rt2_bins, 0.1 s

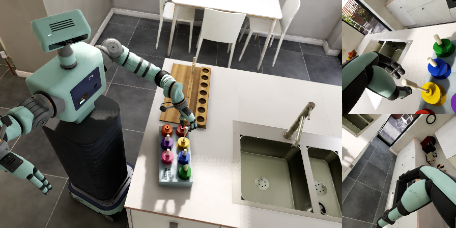R 313 -466 503, 0 0 -100, 100 0 0, 81, tips 13 -10 103, 18 89 104, 3 90 105. L 537 110 214, 1 0 -100, -99 10 -1, 27, tips 13 -20 105, 20 -59 105, 5 -59 105. Base. Camera 728 -578 1160, -24 59 -77, 89 46 8

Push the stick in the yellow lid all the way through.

0 128 128 128 128 128 128 0 128 128 128 128 128 128 128 128 128 130 128 131 127 129 128 167 128 128 128 128 128 128 128 128 128 128 128 128
